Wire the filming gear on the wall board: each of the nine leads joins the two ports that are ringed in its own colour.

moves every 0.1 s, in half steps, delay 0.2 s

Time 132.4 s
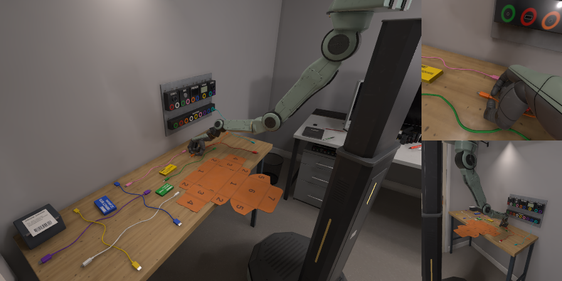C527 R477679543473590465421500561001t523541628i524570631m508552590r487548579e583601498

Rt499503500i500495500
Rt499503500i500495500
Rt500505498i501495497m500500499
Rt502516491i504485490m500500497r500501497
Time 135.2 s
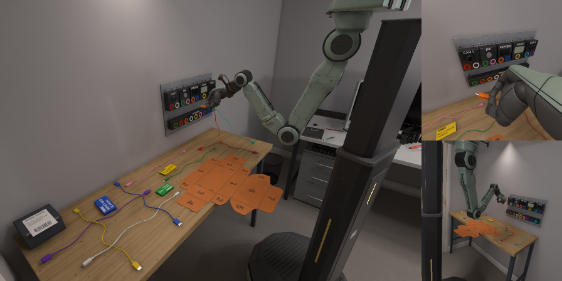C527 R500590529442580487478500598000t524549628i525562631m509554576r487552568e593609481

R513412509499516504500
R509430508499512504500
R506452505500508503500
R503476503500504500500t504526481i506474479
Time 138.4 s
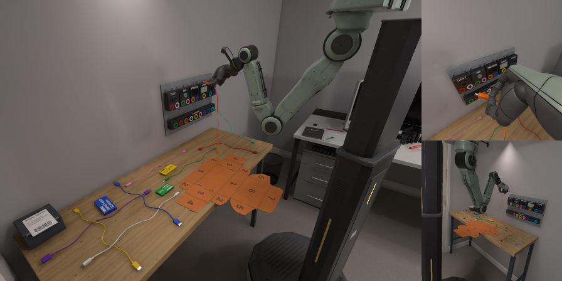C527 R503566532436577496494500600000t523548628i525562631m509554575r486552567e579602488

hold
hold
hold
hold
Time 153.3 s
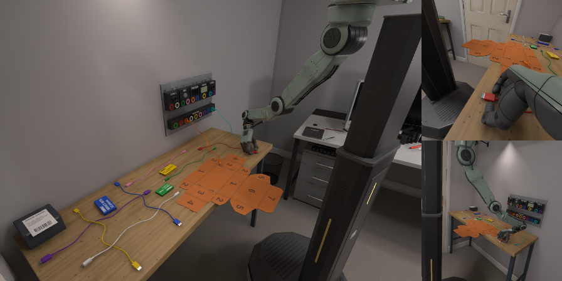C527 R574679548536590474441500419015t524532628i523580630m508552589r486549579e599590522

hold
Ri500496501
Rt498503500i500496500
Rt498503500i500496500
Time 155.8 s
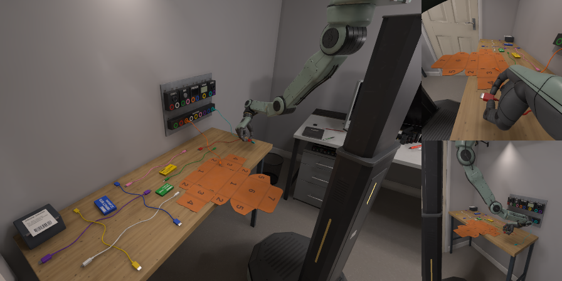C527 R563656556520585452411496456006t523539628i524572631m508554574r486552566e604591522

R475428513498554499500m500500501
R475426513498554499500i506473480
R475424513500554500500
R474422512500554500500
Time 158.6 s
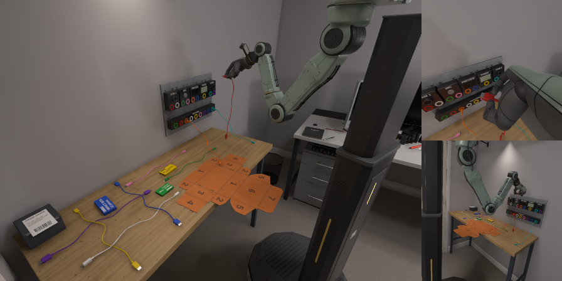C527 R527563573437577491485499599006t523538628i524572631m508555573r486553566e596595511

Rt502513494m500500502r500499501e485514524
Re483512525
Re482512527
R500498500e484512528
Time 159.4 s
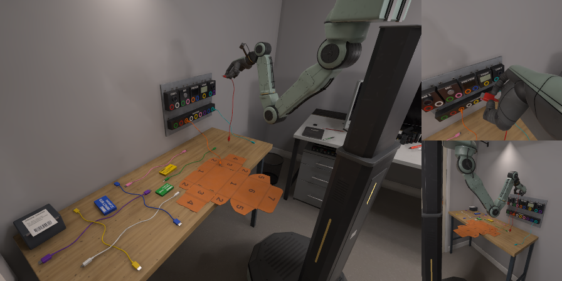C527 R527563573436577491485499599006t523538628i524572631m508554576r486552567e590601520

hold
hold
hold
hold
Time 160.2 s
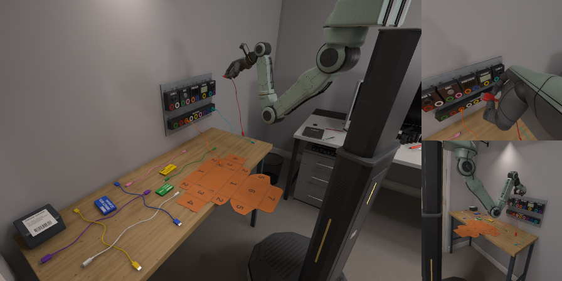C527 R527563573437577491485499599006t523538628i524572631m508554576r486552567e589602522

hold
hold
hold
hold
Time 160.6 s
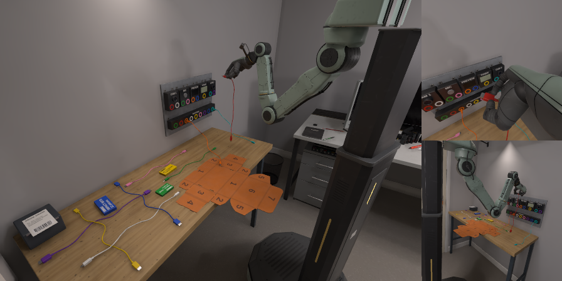C527 R527563573437577491485499599006t523538628i524572631m508554576r486552567e589602522

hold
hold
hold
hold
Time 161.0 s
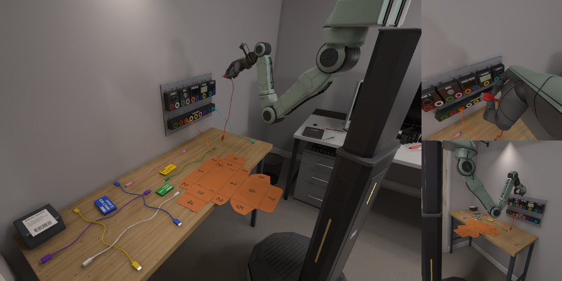C527 R527563573437577491485499599006t523538628i524572631m508554576r486552567e589602522

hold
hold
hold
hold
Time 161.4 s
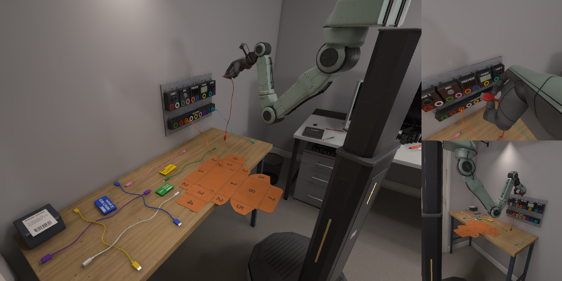C527 R527564573437577491485499599006t523538628i524572631m508554576r486552567e589602522

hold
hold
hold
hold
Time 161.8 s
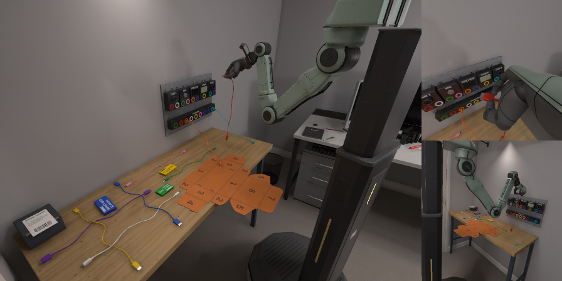C527 R527564573437577491485499599006t523538628i524572631m508554576r486552567e589602522

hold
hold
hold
R498500496
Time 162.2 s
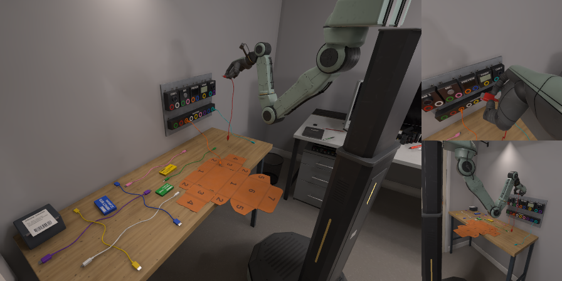C527 R527564573437577491485499599006t523538628i524572631m508554576r486552567e589602522

R494500479500504503500
R486502458500508506500
R475502434500512506500
R469504417502514507500
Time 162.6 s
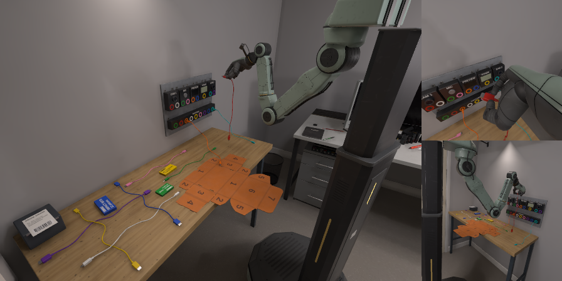C527 R526564569435575493488499599006t523538628i524572631m508554576r486552567e588604518

R465504409502516507500t502515493i503485491
R465504409502516507500t503518492i504482489
R467502410502514507500t503521490i504480487
R470502410500512506500t503524488i505478485
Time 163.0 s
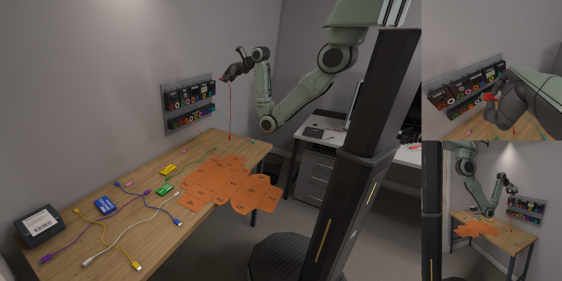C527 R519564550430571502500497600006t524538628i524572631m508554576r486552567e581609502

R472502410499512507500t503526485i506475483
R474502411499510507500t503529483i505473480
R473500413499510507500i506473480
R473502413499510507500t502528483i506474481
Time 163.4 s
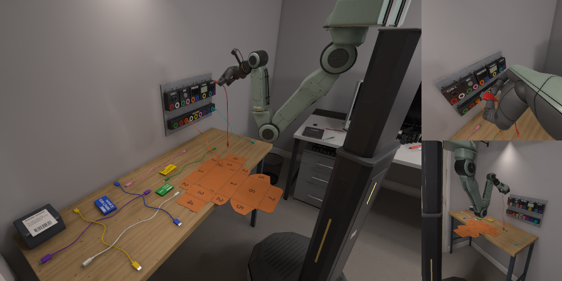C527 R512564530427567509510497599006t525539629i524572631m508554576r486552567e576613485

R474502411499508507500i506473480
R474502408501508508500i506473481
R475502407501508508500t502525485i505476483
R476502405499506510500t502522488i505478486m500500499
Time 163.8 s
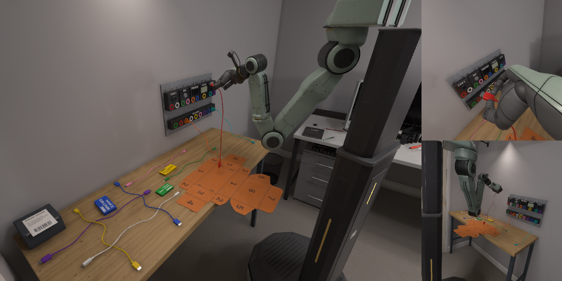C527 R506565511423563515518498598006t525539629i524572631m508554576r486552567e575614469

R476502408499506510500
R475506412501506508500t501525486i505476484
R479524439t502527484i506474482
R485544471497500500500t502529482i506473480m500500501
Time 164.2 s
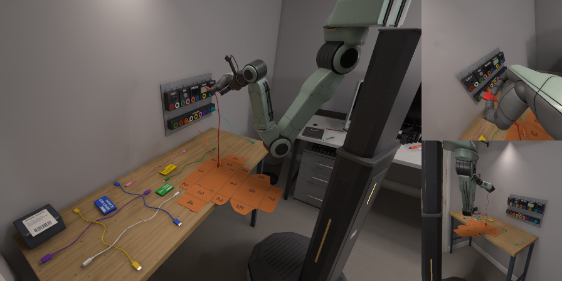C527 R501565490420557520523499597006t526539629i524572631m508554575r486552567e577615455

R492552501497498497500t502528483i506474481
R496554517497498495500t501524486i505477484m500500499r500501499
R492556528497498492500t501520489i504480487r500501498
R485554535496502489500t500516492i503483490m500501498
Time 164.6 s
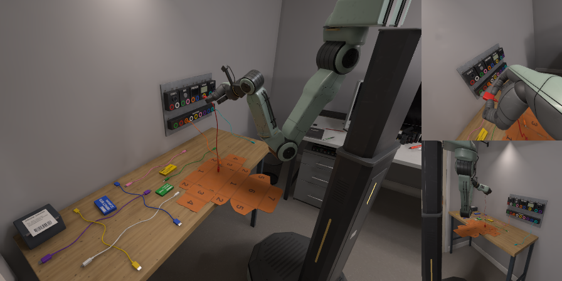C527 R499576488421558519523500597006t525539629i524572630m508554575r486552567e585618456

R481552547496506486500t500514493i503485491m500500499
R476550558495510485500t500517491i504483489m500500501r500500501
R473546564495512485500t501520489i505480487
R472546563494512482500t501523487i505478485
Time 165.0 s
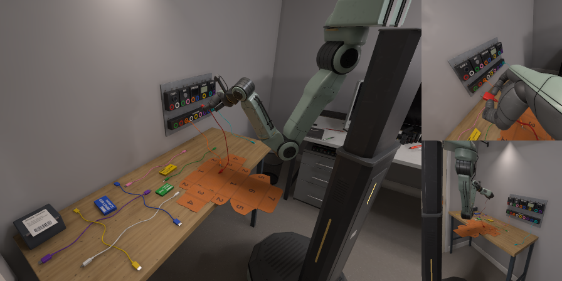C527 R495588498428566520527500596006t525538629i524572630m508555574r486552566e585619461

R472546563494512482500t502526485i506475483
R472546563493512483500t502529482i506473480r500499501
R473546564493512483500
R474546567495512485500
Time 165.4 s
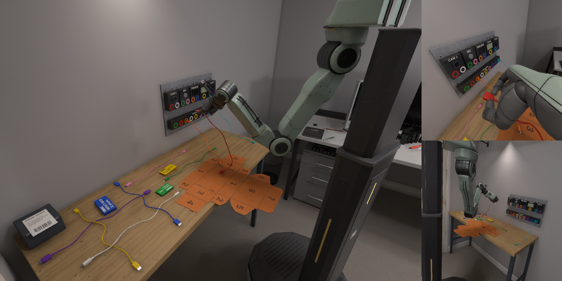C527 R489599512439576523536501593006t525539629i524572630m508555575r486552567e579616467

R475548566495514488500
R476550564495514488500
R476550564495514490500
R479550564497514492500
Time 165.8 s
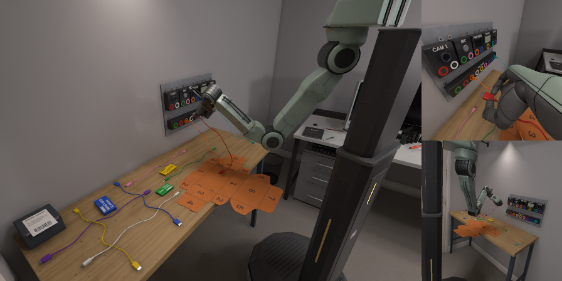C527 R483611527451583525545501589006t525539629i525572630m508555575r486552567e572612473

R480550565497516492500
R480550565495516493500
R479550564495514493500
R479550564497514495500
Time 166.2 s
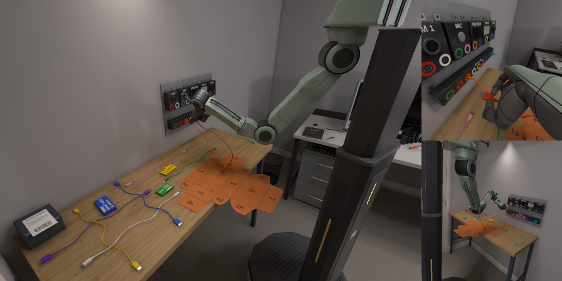C527 R479623542459587527556501583006t525539629i525572630m508555575r486552567e566607480

R474544560497512495500
R467534553497510497500
R463522542
R465512531
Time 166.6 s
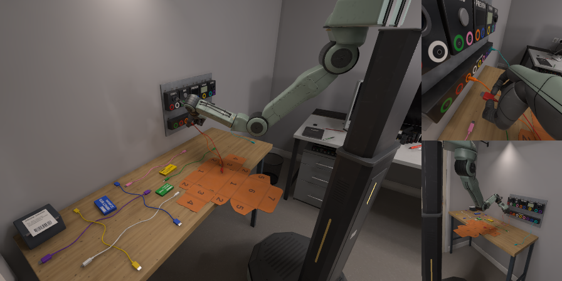C527 R473633555465590528563500577006t525539629i525572630m508555575r486552567e557599487

R477504517
hold
Rt501528483i505473481
Rt501524486i505476484r500501499
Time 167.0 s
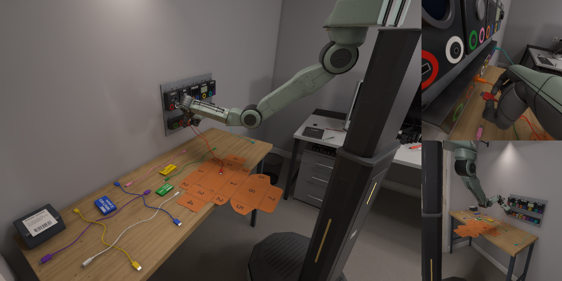C527 R468635560466590528564501577006t525539629i525572630m508555575r486552567e553593490

Rt500520489i504480487m500501498r500501498
Rt500516492i503483490r500501497
Rt499513493i503487492m500500499r500501499
R497498500t499513494m500499501
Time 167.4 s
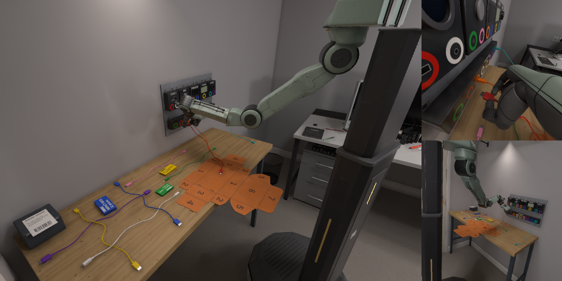C527 R468635559465589528564501577006t525539629i524572630m508556573r486552566e553593490

R490500505500494497500r500500501
R485500511500490497500
R483502514500488497500
R482500511500488497500
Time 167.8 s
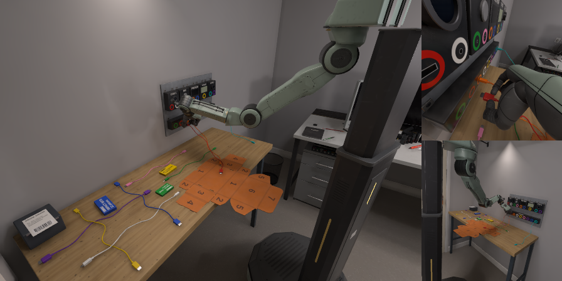C527 R466635561465590527561500579006t524539629i525572631m508555574r486552566e552592490

R485498511
R486498509
R491500508
R492500506
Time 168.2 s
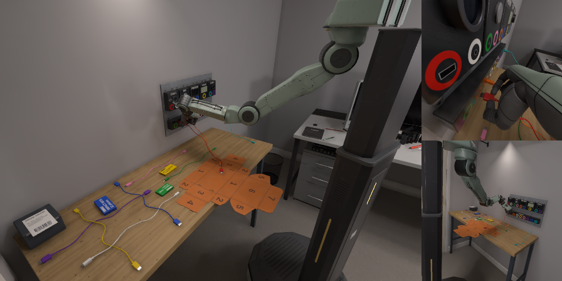C527 R463635563465590525556499583006t524539629i525572631m508555574r486552566e549589492

R496498505
R499498504t502514493i502485491m500500501r500499501
R496500502t503517492i503482489
R494502498t504520490i504479487
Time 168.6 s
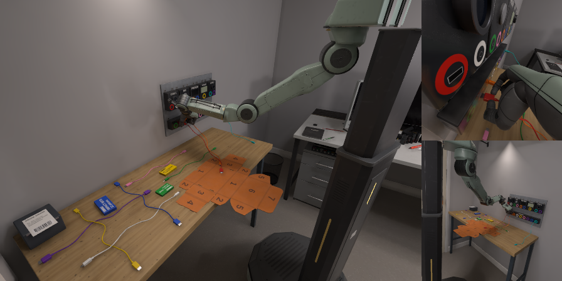C527 R462635564465590525556499583006t522539628i525572631m508555574r486552566e549587493

R494500500t504523488i505477485
Rt504526486i506475483
R496500505t505529483i507473480
hold
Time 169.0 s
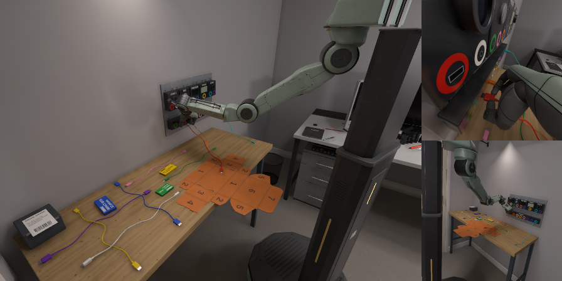C527 R462635564465590525557499582006t523539628i524572630m508555575r486551567e548587493

hold
R500500497
R505500494
R512502489
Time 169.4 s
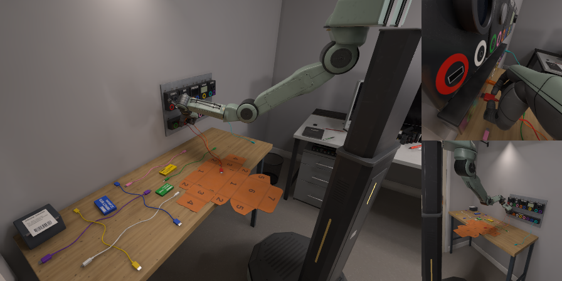C527 R462635563465590525556499583006t523539629i524572630m508555575r486551567e549588492

R519500484t502525485i506476484r500501500
R522500484t500522488i504480487m500500498r500501498
R520500486t500518491i504483490m500501497
Rt499513493i502487493m500501498
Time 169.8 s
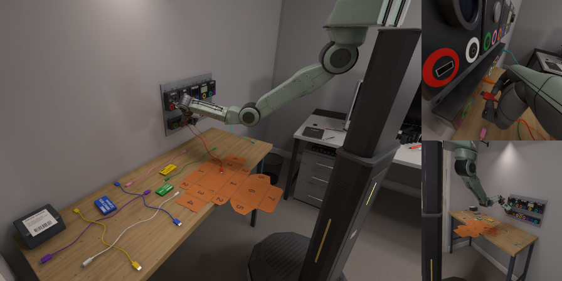C527 R465635561465590525556499583005t526539629i524572630m508555575r486552567e552592491

R501500498i502487493m500500501
Rr500500501
hold
hold
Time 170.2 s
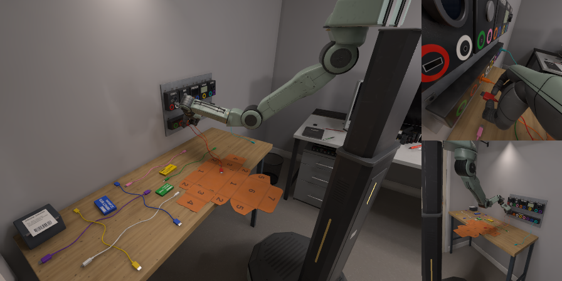C527 R467635560465590525556499583006t525538629i524572630m508555574r486552565e553594490

R494500510501500493500
R484502518502500489500
R483502517t500515493i503486492m500499501r500499501
R487502512501500498500
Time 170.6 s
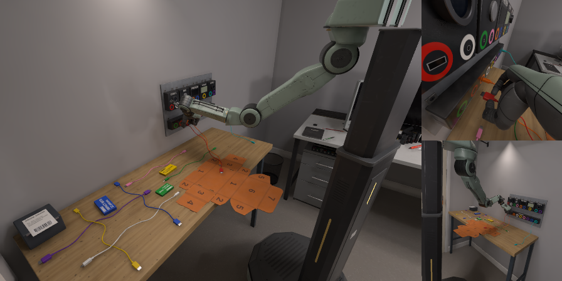C527 R465635562469592526556496583006t525538629i524572630m508555574r486552566e550590491

R491498508t500513494i503487493
R492498506
R496500507i502487493
hold
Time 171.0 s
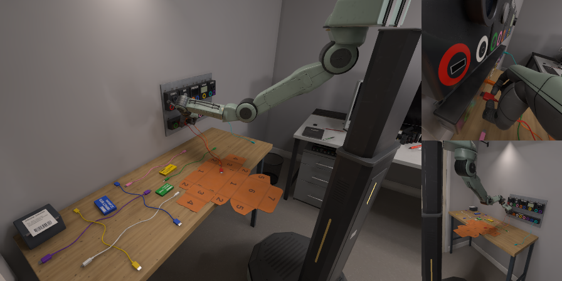C527 R463635564470592526556495582005t525538629i525572630m508554575r486551567e547586493

R497500500t501516492i502484491
R494502498t502519490i503482489
R496500499t502522488i504479487
R497500503t503525486i505477485
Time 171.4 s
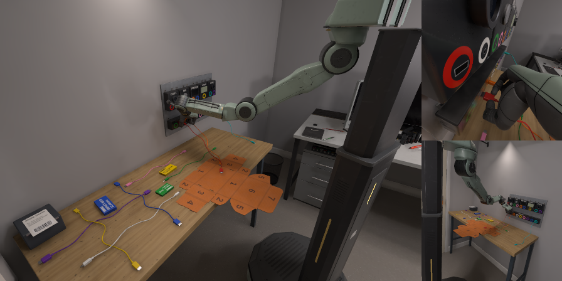C527 R462635564470592526556495582005t524538629i524572630m508554575r486551567e547585493

Rt503528484i505474482
R497500503t504529482i506473481
hold
hold
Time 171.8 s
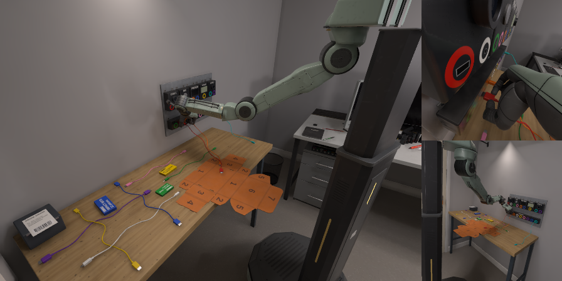C527 R462635564470592526556495582005t524539629i524572630m508554575r486551567e546585493

hold
hold
hold
hold
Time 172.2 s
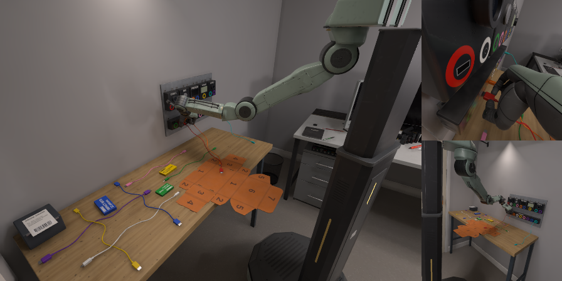C527 R462635564470592526556495583005t525539629i524571630m508554575r486551567e546585493

hold
R495498503500506500500
R492498503500510500500
R489496504502510501500
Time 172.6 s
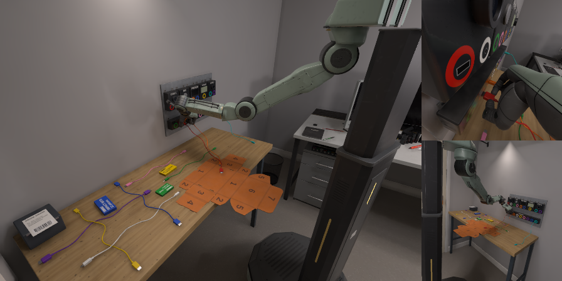C527 R462635564470592527558495582005t525539629i524572630m508554575r486551567e545583493

R488496505502508504500
R486496507
R488496508502502501500
R485496511502500501500
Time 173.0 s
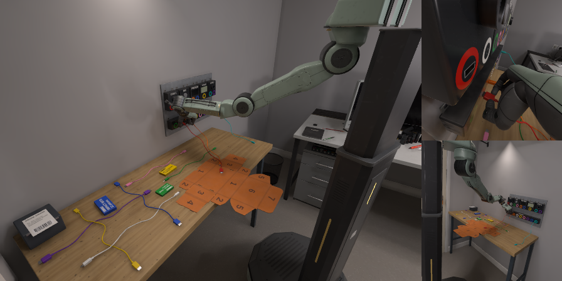C527 R461635564471591529562495578005t525539629i524572630m508554575r486551567e543579493

R482496511500500503500t502529482i506474482
R485496511500500503500
R488498508502498504500
R489498506
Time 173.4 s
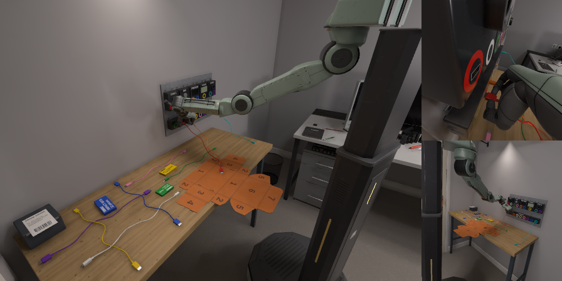C527 R460635565470590530563495578004t522539628i524572630m508554575r486551567e541577494

R488498505
hold
hold
hold
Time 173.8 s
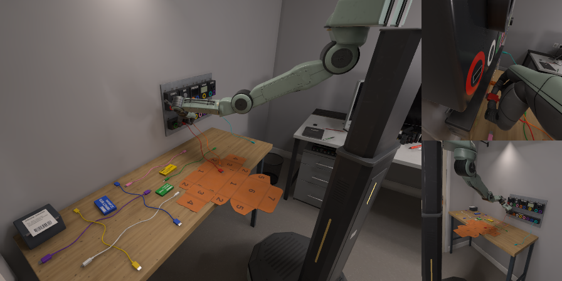C527 R459635566469590531563495578004t521540628i524572630m508554575r486551567e541576494

R487498502509500502500
R487498502516500503500
R487496502516498500500
R487496502511498496500
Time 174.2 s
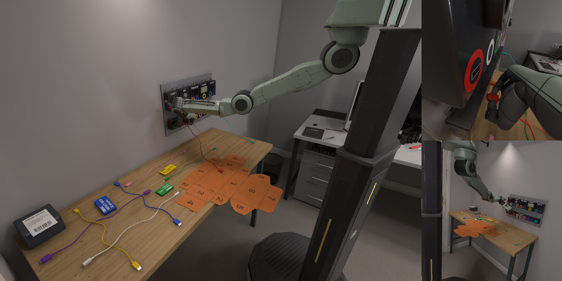C527 R459635566468588536563491577004t520540628i524573630m508554575r486551567e541578493

R486496504t507527484
R483494507
R482494508502498501500t505527483
R481494510502496501500
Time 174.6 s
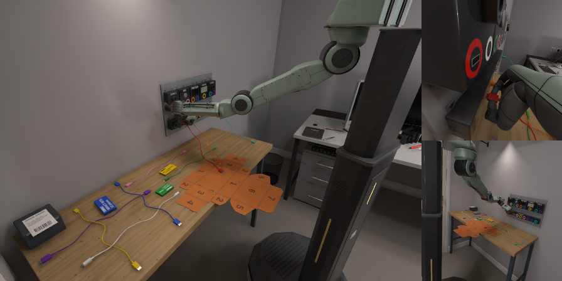C527 R459635566470586540563487577004t521540628i524573631m508554575r486551567e540576492

R479494509502496501500
R479496509502498501500
R479496509
R478494510503498503500
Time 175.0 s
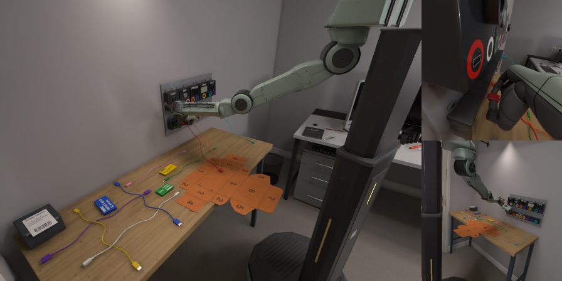C527 R458635566468586540562487577003t518541626i524574631m508554575r486551567e540575492

hold
hold
hold
hold
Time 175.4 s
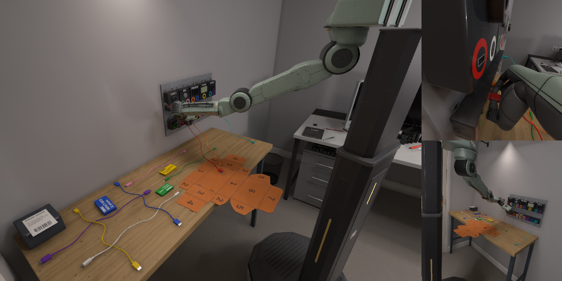C527 R458636567468585541563487577003t518542626i524573630m508554575r486551567e539574493

hold
R492496501500498500500t505517492i504481490
R496500499499500502500t501504498i501495498
R498500499t500499500i500499500
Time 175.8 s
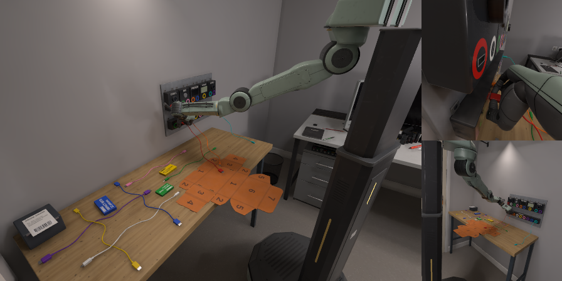C527 R458636567468585541563487577003t518542626i524573630m508554575r486551567e539574492

R498498499i500500499
R500488497t500499500i500500499
R504480495
R515484489496498499500t500497499i500501499
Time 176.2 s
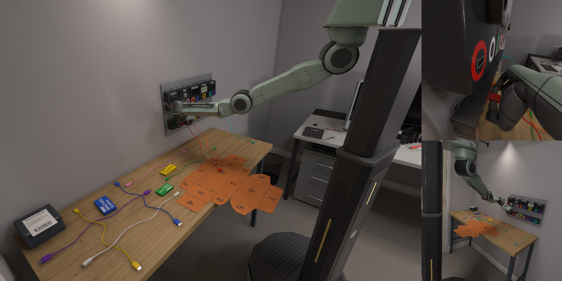C527 R457635567467585541563488577006t518539627i524576631m508554575r486551567e541577492

R527494481490498499500i500502500
R534500479487498499500t501498500m500500501r500499501
R527506484486496501500t503499502m500499507r500498506
R515512492482496500500t503499502
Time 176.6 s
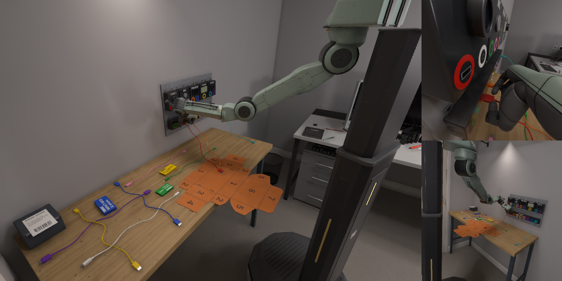C527 R462633563467588535562492578010t518537626i524577630m508554576r486551567e547587490

R507512498484496500500t503499502m500500507r500499507
R502506501492498501500m500500507r500499507
R500502500t501499501m500500506
Rm500499505
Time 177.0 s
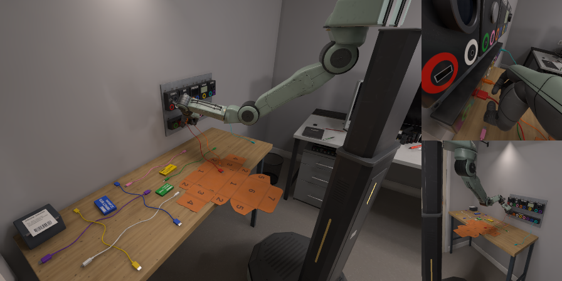C527 R465635562466591525560501580010t522536628i524577630m508553584r486549576e550590492

Rr500500502
Rt500504500i500497501
R499498502t500505500i500496501
R497498503i500495500
R499498502i500495500
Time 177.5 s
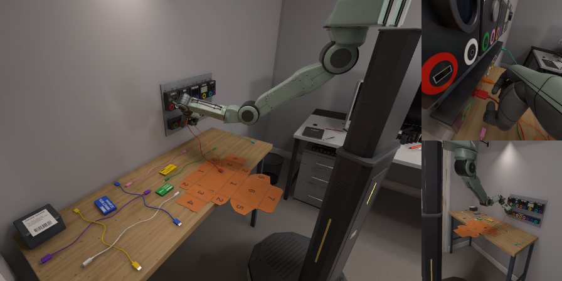C527 R464635562466591525560501580008t522537629i524576631m508552589r486548580e550589492

Ri501495500
Rt500501500i500495500
Rt500503500i501495500
Rt500504500i500495500
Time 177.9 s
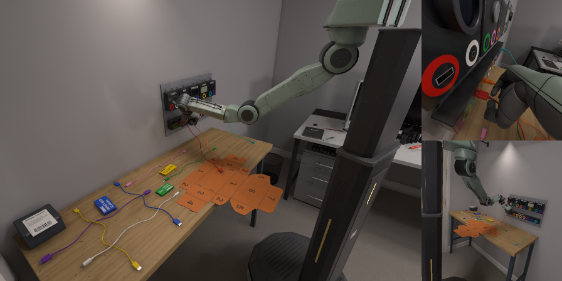C527 R464635562466591525560501580002t522540629i524570631m508552589r486548580e549589492

Rt500504500i501495500
Rt500504500i500496500
R499500502t500504500i501494499
R495500503t500505500i501494498
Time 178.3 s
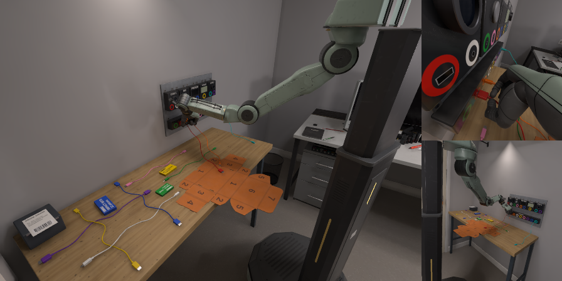C527 R464635562466591525560501580000t522544629i525565631m508552589r486548580e549589492

R490500505t500505499i500498499
R489500506t501506497i501494496r500500499
R488498508t503517489i504483488m500500497r500500497
R485498511t505527481i506474479m500500496r500500496
